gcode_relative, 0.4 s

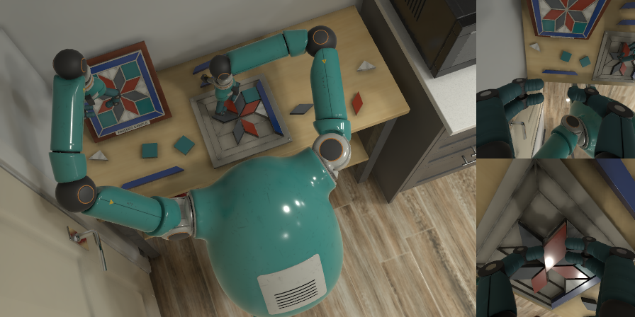R 448 -28 42, -2 0 -100, 71 -71 -1, 28, tips 0 -25 130, 12 20 130, -12 21 130. L 395 330 368, 0 0 -100, 0 -100 0, 32, tips 0 25 129, 12 -24 131, -12 -24 131. Base. Camera -371 125 1649, 36 -7 -93, -34 -94 -6

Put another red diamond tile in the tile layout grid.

T1 G91 G1 X-0.2 Y-1.2 Z-5.1 A0.0 B0.0 C-0.5 S13.3
T2 G91 G1 X0.0 Y0.0 Z0.0 A0.0 B0.0 C0.0 S32.0
